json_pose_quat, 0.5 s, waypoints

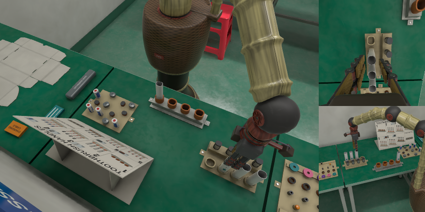R 599 524 164, -1 0 -100, -100 -6 1, 38. Base. Camera 895 424 787, -47 -29 -84, -50 86 -2
{"arm": {"position": [0.599, 0.524, 0.164], "rotation": [0.004, 0.729, -0.685, -0.002], "gripper": 0.038}, "base": [0.000, 0.000, 0.000]}

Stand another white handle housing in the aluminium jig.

{"arm": {"position": [0.600, 0.523, 0.122], "rotation": [0.001, 0.726, -0.688, -0.001]}}
